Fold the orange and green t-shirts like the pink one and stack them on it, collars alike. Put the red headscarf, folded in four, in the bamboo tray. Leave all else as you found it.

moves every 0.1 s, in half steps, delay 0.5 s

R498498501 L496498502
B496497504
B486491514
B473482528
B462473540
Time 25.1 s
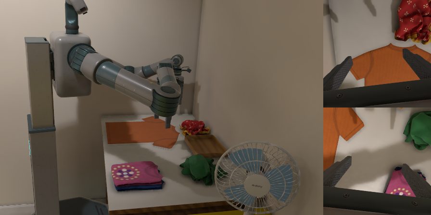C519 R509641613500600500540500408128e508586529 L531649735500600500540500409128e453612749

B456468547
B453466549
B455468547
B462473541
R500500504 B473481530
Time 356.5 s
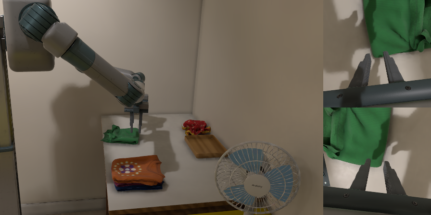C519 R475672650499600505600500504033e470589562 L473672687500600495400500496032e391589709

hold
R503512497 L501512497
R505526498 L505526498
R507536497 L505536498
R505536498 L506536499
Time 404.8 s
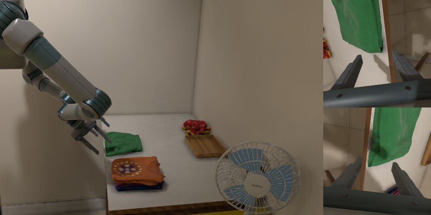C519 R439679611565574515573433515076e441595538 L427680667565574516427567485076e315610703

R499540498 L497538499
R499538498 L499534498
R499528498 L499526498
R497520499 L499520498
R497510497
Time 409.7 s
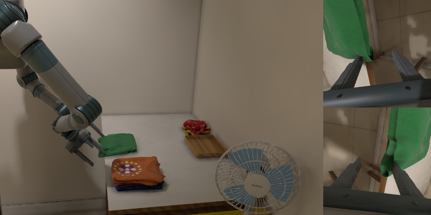C519 R432694609566574514572433515072e432603540 L421695662566574514428568485072e310614696

R507490501 L506488499
R504490498500500500491 L504488498500500500491
R504486498 L502486499
R502486499498500501491 L502486499500500500491
R503484501 L503484501
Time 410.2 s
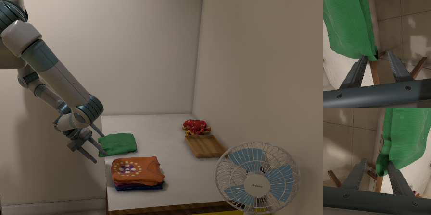C519 R434692609566574514572432515047e434602540 L423693662566574514428568485047e312614697

R503486501500500500490e512488503 L504486500500500500490
R504488500500500500490 L506488499
R506490499 L506490499
R504494498500500500500 L504492500
hold
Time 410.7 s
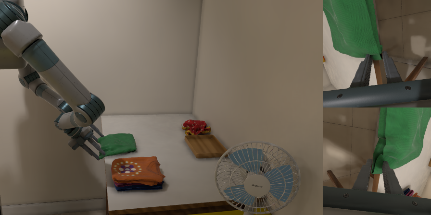C519 R435690610566574513573433515028e435601540 L424690663566574514428567485028e312613698

R499498498
R499498498500500500491 L499498498500500500491
R499498498500500500491
R499498498500500500503
hold
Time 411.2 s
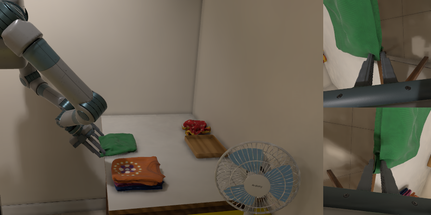C519 R436688610566574513573433515018e436599540 L425688663566574514428567485018e313613698

R499498498500500500495 L499498498500500500495
R499498498500500500495
R499498498500500500495
R499500498 L497500499
hold
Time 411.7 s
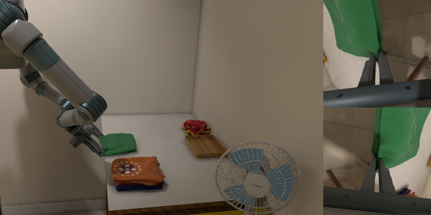C519 R436688610565574513573433515011e437599540 L425688663566574514428567485008e313613698

L497500499500500500490
hold
hold
hold
hold
hold
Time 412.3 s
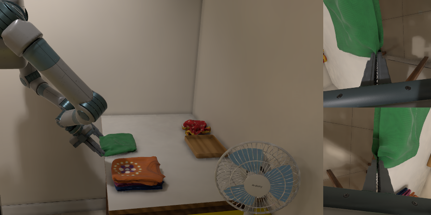C519 R436688610566574513573433516004e437599540 L425688663566574514428567485003e313613698

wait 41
R500496500 L501494497
R504482500501500502500 L504482498501500502500
R507466501500500504500 L509466500500500504500
R512454501500500504500 L512454501
R512452501500500504500 L512450501498500505500e527486525
R512452501500500504500 L512450501498500505500e529486524
R512452501499500507500 L512452501499500507500
R512452501e529468496 L512452501
R512454501498500505500e526468499 L511456499500500504500
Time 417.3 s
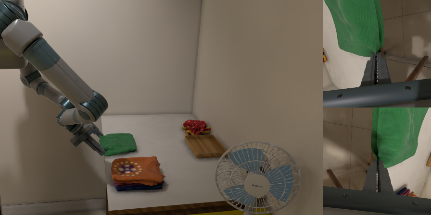C519 R437684610564575513574434516004e439597539 L426685663565575514427566485003e315612700

R506470499 L506468499
R502484499
hold
L499498498500500500500
hold
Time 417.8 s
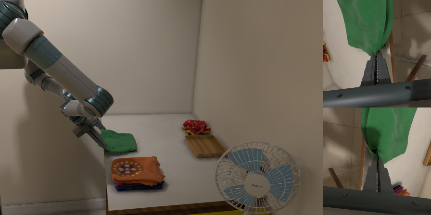C519 R440674611561578513576438516004e445591538 L429675664562578513424563484003e320609705

hold
hold
R501496497 L501494497
R511476499500500504500 L512476501500500504500
R524456500499500507500 L522454505499500507500
R537440503498500510500 L535440508499500512500
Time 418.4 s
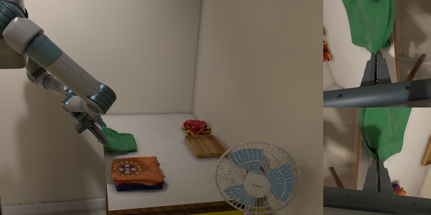C519 R440671611560579512577438517004e446590538 L429672664561578513423562484003e321608705

R541440503499500512500 L538438511497500512500
R544440504499500512500e540444486 L543440511497500512500
R546444503499500512500e538442487 L543442511497500512500
R547446507498500510500 L546446510499500512500
R551450505498500510500 L549450511499500512500
R553456506499500512500 L551456512499500512500
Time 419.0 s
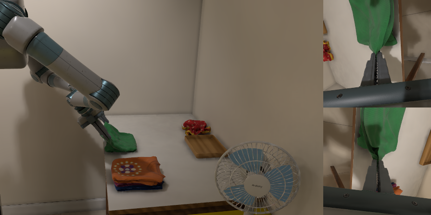C519 R445664611557581512580442517004e449585536 L434665665557581512421559483003e326607707

R556460507499500512500 L554460513496500511500
R559466508498500510500 L557464514498500510500
R560468510499500507500 L558468516499500507500
R563470509498500505500 L561470514498500505500
R566470510498500505500 L564470515498500505500
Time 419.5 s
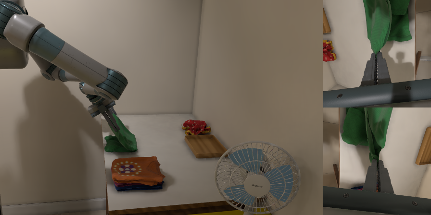C519 R457652613549586511585450518004e458571532 L445652668549586511415550482003e343602710

R570472510498500505500e518460501 L569470517500500504500
R574474513500500504500e517460503 L573472515500500504500
R577476511500500504500 L576476518500500504500
R578478513500500504500 L578476517498500505500
R583480513500500504500 L581480518500500504500
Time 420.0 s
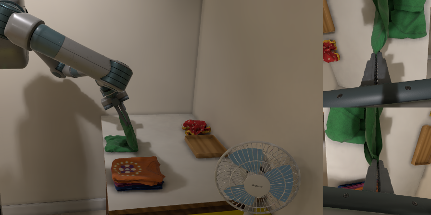C519 R470645615544590509588456519004e463563530 L458646672544589509413545481003e357597709

R584482517500500504500 L583482517500500504500
R588486515500500504500 L586486520500500504500
R585488514500500504500 L583488519500500504500
R560492510 L559490513499500503500
R528494505 L528494505
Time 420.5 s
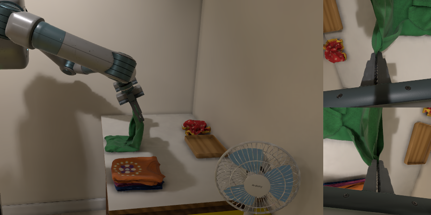C519 R488641618540591508589459519004e466555531 L476641676540591508411541481003e372591706

R504496500500500500500
hold
hold
hold
hold
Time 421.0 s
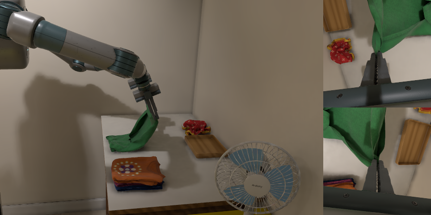C519 R504639621536593508591463519004e466552535 L491639679537593508409537481003e385585701

hold
R497500499 L500498500
hold
hold
L497498499
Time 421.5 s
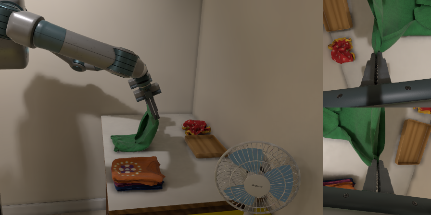C519 R504639621537593508591463519004e466552535 L491639680537593508409538481003e385585701

hold
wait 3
R492474497 L490474498
R486450493e507472492 L484450499
R481430491e511460486 L479430498
R478428490501500497500e510460484 L477428497499500498500
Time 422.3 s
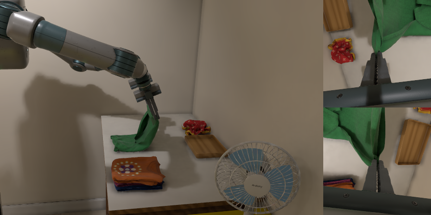C519 R504639621537593508591463519004e466553535 L491639680537593508409538481003e385585701

R476428491 L474428496
R479426492 L477426497
R477426493 L476426496502500499500
R477426493 L476426496
R474426492499500498500 L473426495
R473422495 L473422495500500500500
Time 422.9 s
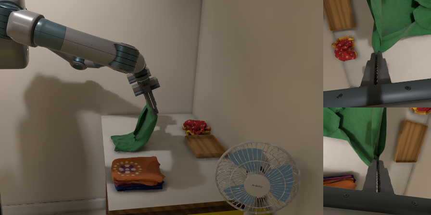C519 R501628620538592508590462519004e468545531 L488628679538592508410539481003e384582705

R471424494 L473422493
R473422495499500498500e505456498 L471422494499500498500
R473422493e505452498 L471422494
R471420494 L471422494
R468420493 L471422494502500499500e513454523
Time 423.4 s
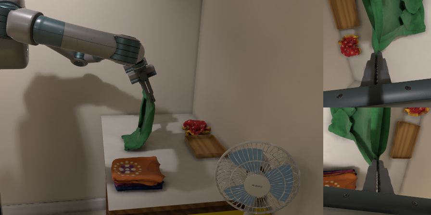C519 R496612619539592508590460519004e470537528 L483612679539592509410540481003e384577709

R470420492501500497500 L471418494e510428537
R470420492 L468420493502500499500e506412548
R468420493 L466418493499500498500e503404549
R466418493 L465418492e501402546
R468422493499502498500 L468420493e500404539
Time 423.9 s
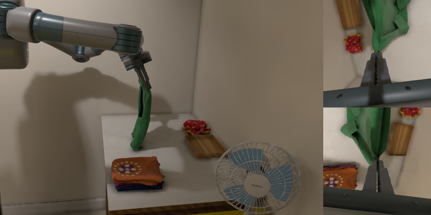C519 R490596617540591508589459519004e471527527 L477596677540591508411541481003e386571713

R476444496 L475444494e499432527
hold
hold
hold
hold
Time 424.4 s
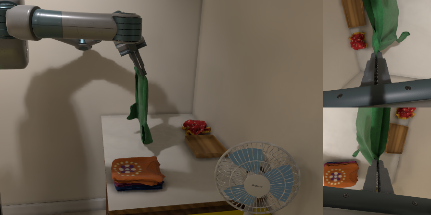C519 R484578616541591509589458519004e471517526 L471578676542590509412543481003e386550723

hold
hold
R495496498 L497496497
R495494498 L496494495
hold
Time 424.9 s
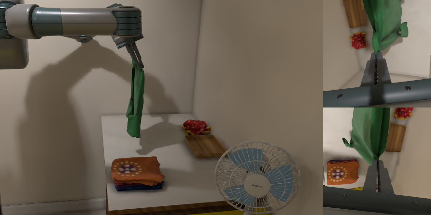C519 R482573616542591509589458518004e471515527 L469573676541591509411542481003e386546725

L497496497
hold
hold
hold
hold
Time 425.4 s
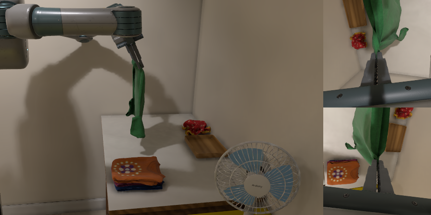C519 R481573616542591509589458518004e471515527 L469573675541591509411542481003e386546725

hold
hold
hold
hold
hold
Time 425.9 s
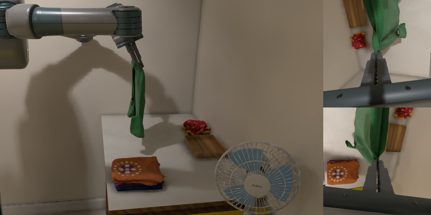C519 R481573616542591509589458518004e471515527 L468573675541591509411542481003e386546725

hold
hold
hold
hold
B496499500
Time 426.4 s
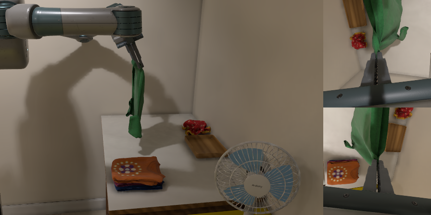C519 R481573616542591509589458518004e471515527 L468573675541591509411542481003e386546725

B485498500
B470496499
B456494498
R484490490 B447492498
B443492499
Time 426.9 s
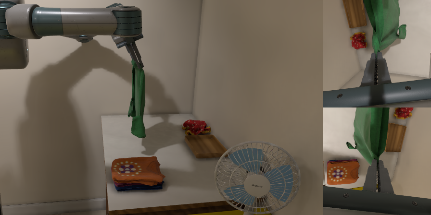C519 R481573616542591509589458518004e470515527 L468573675541591509411542481003e386546724

B445493499
L507504501500500500500 B454494498
B467495498
B484497499
hold
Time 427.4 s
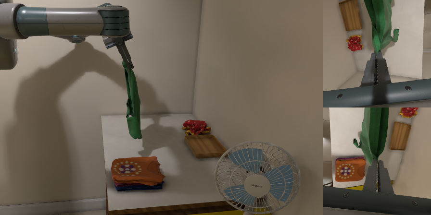C519 R464572605542590508589457518004e451514515 L451572665542590509411543482003e367546713

hold
hold
hold
hold
hold
